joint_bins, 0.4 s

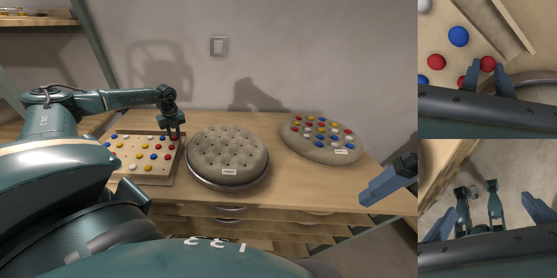R joints 119 44 -87 122 -60 98 -99, 323 -141 272, 0 0 -100, 0 -100 0, 110. L joints 95 80 -104 93 -90 81 -100, 413 486 57, -1 0 -100, 92 -39 -1, 26. Torso joints 356. Base. Head 36 40. Camera 98 51 474, 62 45 -64, 59 -80 0

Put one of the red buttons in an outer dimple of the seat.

127 128 128 129 127 127 128 255 144 127 138 129 132 154 130 1 129 128 128 128 128 128
